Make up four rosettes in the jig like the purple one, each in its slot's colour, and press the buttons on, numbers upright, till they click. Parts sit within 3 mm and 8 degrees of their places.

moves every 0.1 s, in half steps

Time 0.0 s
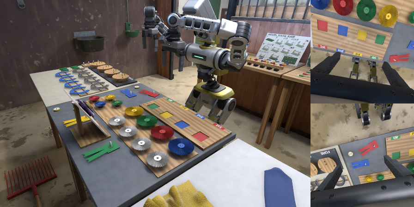C527 R491566562500600500560500420110e497527632 L521572479500600500440500580110e590530466

hold
B501500504
B502500513
B503500526
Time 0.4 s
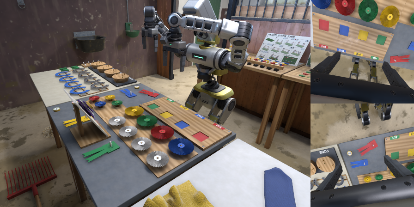C527 R491566559500600500562500422110e496527630 L523572477500600500438500579110e592530466

R500500498 B505500539
L502500498 B507500551
B509501561
R500500498 B510501568
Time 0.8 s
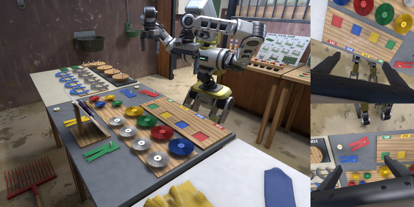C527 R492566543500600500572500431110e486527614 L534572467500600500428500569110e605530465

L502500498 B511501573
R500500498 B511500576
B510501576
B510501574
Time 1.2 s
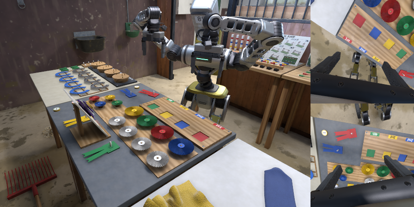C527 R499566515500600500587500451110e476527585 L559572452500600500413500549110e626530467

B510501569
B509500562
B507500553
R500500502 B506500543
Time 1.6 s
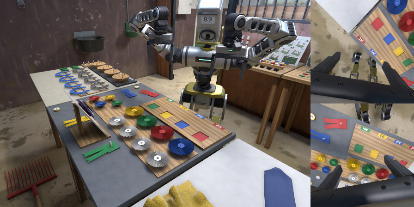C527 R506566499500600500594500466110e473527561 L576572446500600500406500534110e642530473

B504500531
R498500502 L498500500 B503500518
B504500506
L496500501 B514500500
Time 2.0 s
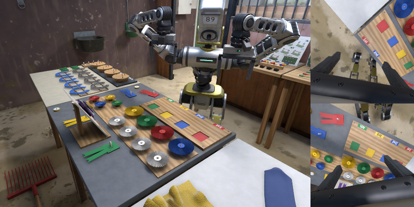C527 R510566492500600500596500472110e472527552 L583572444500600500404500529110e647530475

B529500499
B543500500
B548500500
L500500498 B544500500
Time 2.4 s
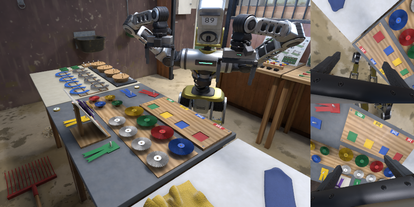C527 R504567475500600500596500471110e468527537 L577572427500600500404500529110e642530460

B532500500
B515500499
B503500494
R501498506 B500500483
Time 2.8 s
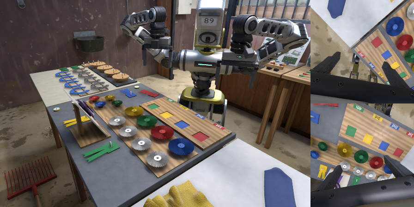C527 R502566470500600500595500470110e465527529 L574572421500600500405500530110e638530451

B502500470
L496502497 B506500457
R498500502 B508500446
B509500437
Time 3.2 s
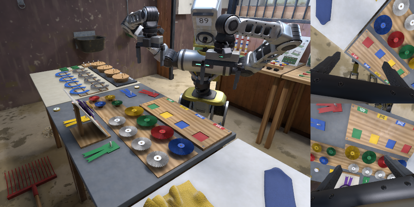C527 R494566477500600500591500460110e464527541 L560572420500600500409500541110e627530442

B510499431
B511499426
L498500500 B511499424
B510499425
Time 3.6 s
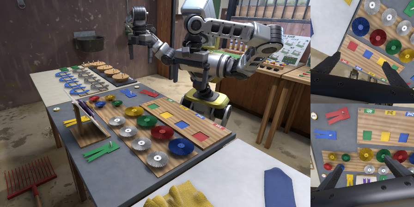C527 R481566493500600500580500441110e466527562 L533572423500600500420500559110e603530430

B510499428
B509500433
B508500441
B507500451
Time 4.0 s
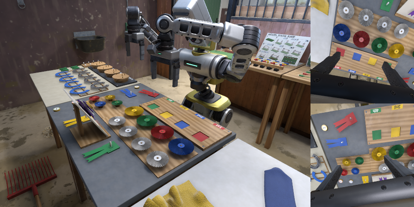C527 R472566511500600500565500424110e472527580 L507572431500600500435500576110e579530423

L502500500 B506500462
R500500498 B504500474
L502500498 B501500487
B501500497
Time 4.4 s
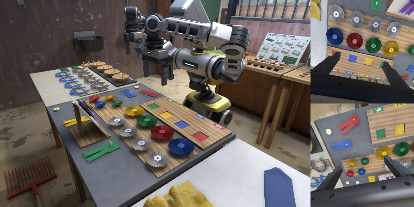C527 R470566517500600500560500420110e475527587 L499572435500600500440500580110e569530422

L502500498 B504500501
B505500501
R498502498
hold
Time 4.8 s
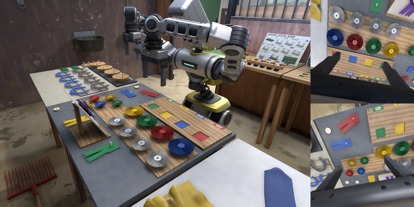C527 R469567516500600500560500420110e474527586 L499572434500600500440500580110e568530421

hold
hold
hold
R507510505503498496496 L505502495500494500500
R514524513505496493484 L513508486500484500500
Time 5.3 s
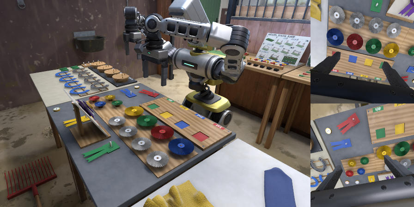C527 R470567516501600501561500421106e474527586 L499572433500600500438500579110e569530420

R526546525510492488500 L526514472500470500500
R538566536515486483482 L538520460500458500500
R550586546520482477500e481528513 L551526446500444500500
R557598553523480474483e480530509 L560532438500432500500
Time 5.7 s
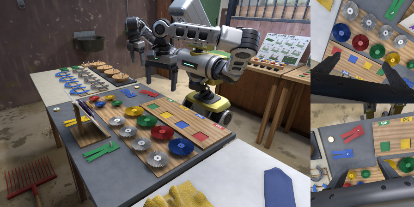C527 R477581523512598512568500427076e470532589 L507576425500600500417500556110e578532416

R558602558527480475500e478532500 L565534433500426500500
R558602558527480475483e474534489 L566534431500424500500
R556602557529480475500e470534476 L566534431500424500500
R555600555529480477494e461548468 L566534431500426500500
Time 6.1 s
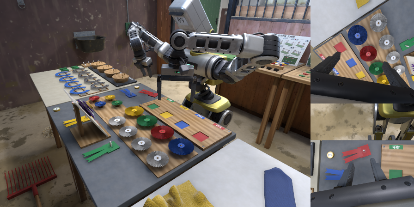C527 R490603536527590535578500438042e465540587 L521584410499600500400499504110e593536411

R545594545521484484500e463554471 L566536431500426498500
R534582535512492490500e467558480 L566536431500424498500e556542486
R521560520e479546490 L566534431500424500500
R511538508 L566534431500426500500e553552488
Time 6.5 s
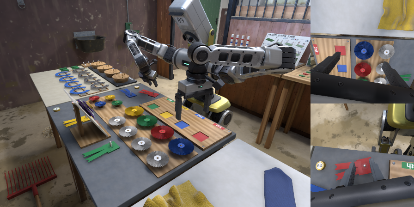C527 R498621544532583547583500444036e458551582 L535591395500600501414500449110e606545408

R502518502500500500500 L565534433498426500500
L566536431498424498500
L563534432500426500500e537544497
L563534434500428500500e533542498
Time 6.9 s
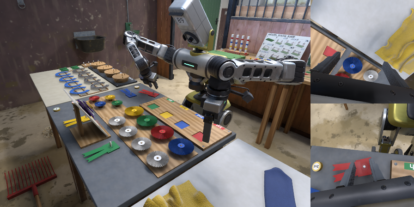C527 R498623544532582547583500444036e457552582 L549599380500600500454500411110e616555407

L555530443500438500500
L543522453498450498500
R500500500 L528514469498466498500
L518510481500480500500
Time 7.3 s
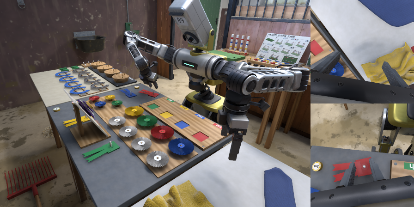C527 R498623544532582547583500444036e457552582 L559604370500600500491500400110e620560407

L508506491500490500500
hold
L500498500
hold
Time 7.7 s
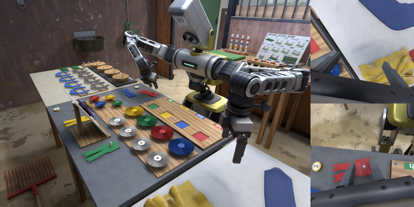C527 R498623544532583547583500444036e457552582 L560605369500600500495500400110e620560407

R500502500
R500508500
R500518500e493520495
R500530498e489532492
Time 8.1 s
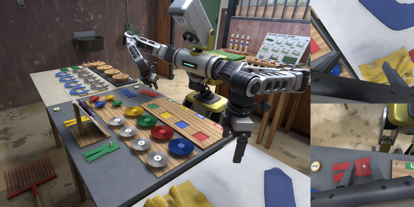C527 R498625544532582547583500444036e457554581 L560605369500600500495500400110e620560407

R498538498e490530488
R498534498500498502500
R498524498
R500514500
